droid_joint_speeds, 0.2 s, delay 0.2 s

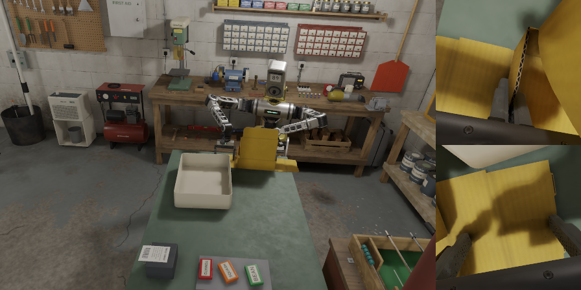R joints 114 48 -123 94 -82 63 -147, 521 -259 877, 23 4 -97, 17 -99 0, 109. L joints 107 21 -113 103 -106 72 -84, 495 66 878, 46 8 -89, 17 -99 0, 3. Torso joints 320. Base. Camera 2134 27 1926, -85 -18 -50, -23 97 5

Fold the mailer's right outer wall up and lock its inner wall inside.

[0.36, 0.05, -0.02, 0.06, 0.18, 0.20, -0.07, 0.06, 0.02, 0.02, 0.00, 0.05, -0.01, 0.00, 0.02, 1.00, -0.004, 0.000, 0.000, 0.00]
